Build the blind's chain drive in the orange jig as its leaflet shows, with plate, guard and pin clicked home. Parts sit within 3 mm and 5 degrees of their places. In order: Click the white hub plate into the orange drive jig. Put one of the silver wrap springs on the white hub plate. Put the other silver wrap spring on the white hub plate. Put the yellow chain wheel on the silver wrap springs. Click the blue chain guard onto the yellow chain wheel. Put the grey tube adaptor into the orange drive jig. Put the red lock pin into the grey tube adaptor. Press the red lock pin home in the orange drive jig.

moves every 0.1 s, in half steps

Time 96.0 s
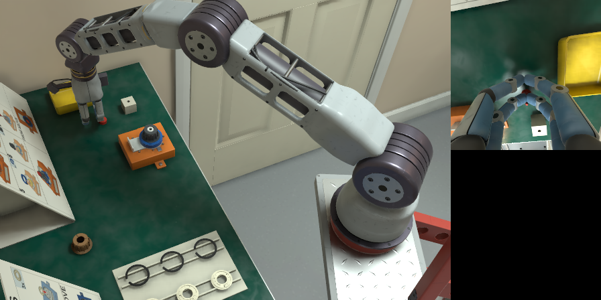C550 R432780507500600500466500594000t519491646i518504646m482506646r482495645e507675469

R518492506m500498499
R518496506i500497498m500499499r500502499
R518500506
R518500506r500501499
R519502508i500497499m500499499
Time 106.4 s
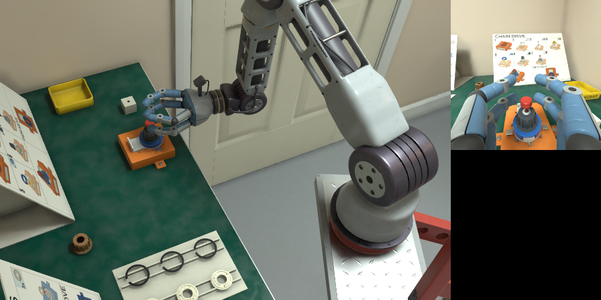C550 R472757490406500467467500594028t519478646i518522647m482521646r482478647e540665499

R500484500
R500492500
hold
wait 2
Rt500503500i500497500m500497500r500503500
Rt500504500i500495500m500495500r500505500
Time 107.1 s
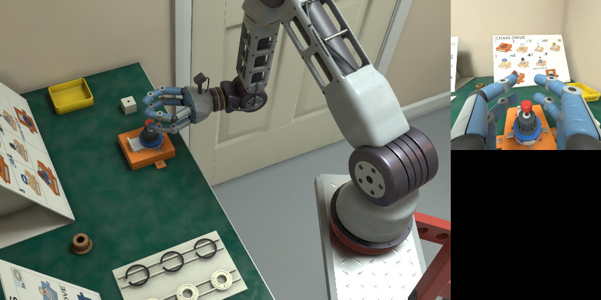C550 R472756490406500467467500594026t519479646i518521646m482521646r482479647e541663498

Rt500504500r500505500
Rt500504500i500495500m500495500r500505500
Rt500504500i500495500m500495500r500505500
Rt500504500i500495500m500495500r500505500
Rt500504500i500495500m500495500r500505500
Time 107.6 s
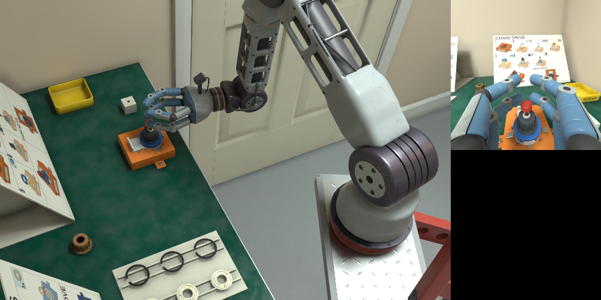C550 R472756490406500467467500594011t519486646i518514646m482513647r482487647e541663498

Rt500504500i500495500m500495500r500505500
Rt500504500i500495500m500495500r500505500
Rt500504500i500495500m500495500r500505500
Rt500504500i500495500m500495500r500505500
Rt500504500
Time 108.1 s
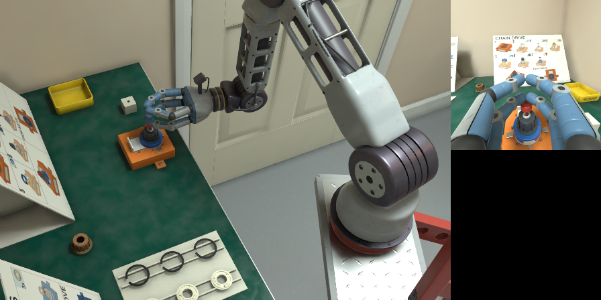C550 R472756490406500467467500594000t519492646i518507647m482507647r482493647e541663498

R500502500t500502499i500496498m500495498r500505498
R500506500t500511495i500482491m500482491r500519491
R500512500t500506497i500490495m500489495r500511495
R500516500t500503499i500495498m500493497r500507497
R500520500i500495498
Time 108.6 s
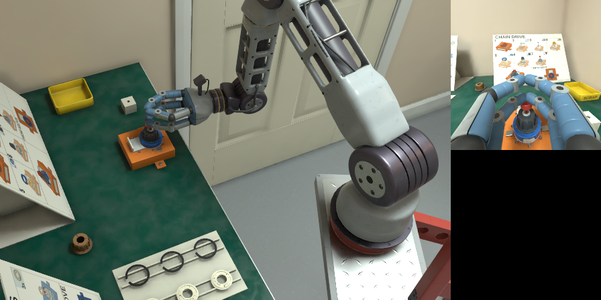C550 R472757490406500467467500594000t519493646i518505646m482506647r482494647e540664499

R500524500i500495498m500494497r500506497
R500526500r500506497
R502526499t500503498i500495498m500495497r500505497
R500530497
R499528498
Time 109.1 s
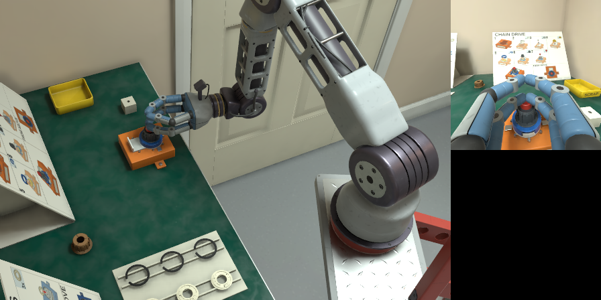C550 R473761490406499467467500594000t519493646i518505647m482506646r482494646e539669501

R499524498t500503499r500505498
Rm500496498r500505498
Ri500496498
Rt500503499
Rm500497498r500504498
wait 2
R502518499t500499499i500499499m500501499r500500499
R502510499t500486501i500513501m500515502r500486501
R502496499t500473501i500529501m500530502r500470501
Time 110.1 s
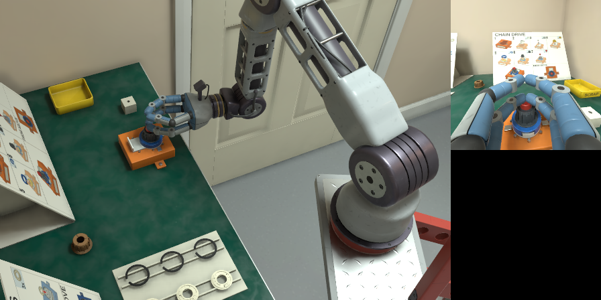C550 R472761490406499467467500594003t519489646i518508646m482507645r482493645e539668501

R506478501t500472500i500532500m500535501r500465501
R514458504i500522499m500530500r500471500
R522446508t500493499i500510499m500512499r500488499
R536446513m500503500r500498500
R548448515m500498500r500502500
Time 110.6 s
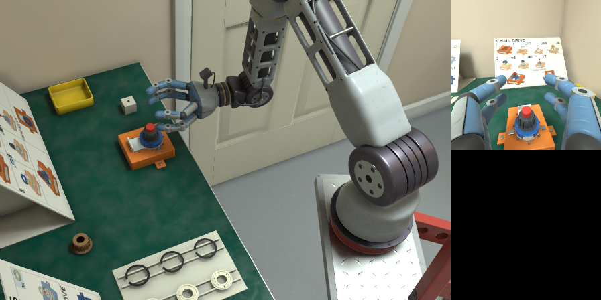C550 R477751492405500467467500595061t519461646i518538647m482541647r482459646e546658499

R555456518
R552466517t500501500
R540478514498498501500m500499500r500501500
R526486510m500499500r500501500
R512494506
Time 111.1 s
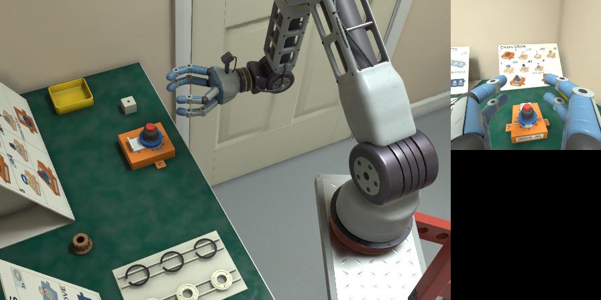C550 R488743496406500467467500594061t519462646i518539647m482539647r482460646e557651499

Ri500499500m500499500r500502500
Rm500499500r500501500
Rr500501500
hold
hold
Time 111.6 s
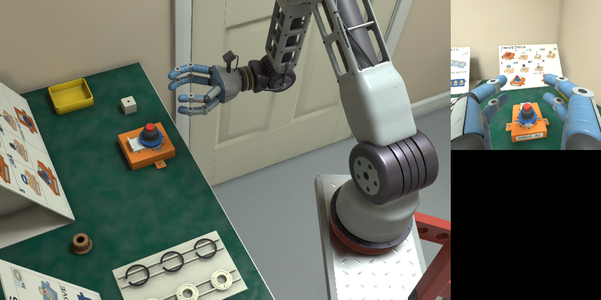C550 R489743496406500467467500594060t519462646i518538647m482539647r482462646e557651499

hold
hold
hold
hold
hold
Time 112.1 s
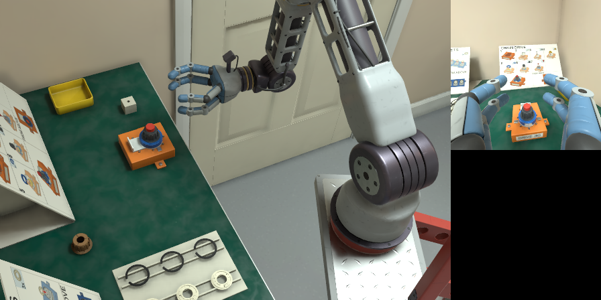C550 R489743496406500467467500594060t519462646i518538647m482539647r482462646e557651500

done
